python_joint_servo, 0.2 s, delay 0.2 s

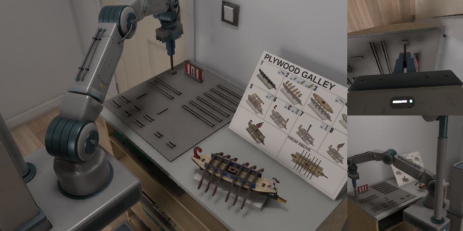R joints -29 57 -9 51 7 72 114, 680 291 116, 1 0 -100, 100 -4 1, 6. Torso joints 529. Base. Camera -158 -674 840, 50 58 -65, 73 -68 -5
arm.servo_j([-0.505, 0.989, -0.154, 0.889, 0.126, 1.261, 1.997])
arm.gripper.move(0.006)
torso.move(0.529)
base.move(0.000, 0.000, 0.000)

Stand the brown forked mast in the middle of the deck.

arm.servo_j([-0.498, 0.929, -0.158, 0.910, 0.123, 1.302, 1.986])
arm.gripper.move(0.000)
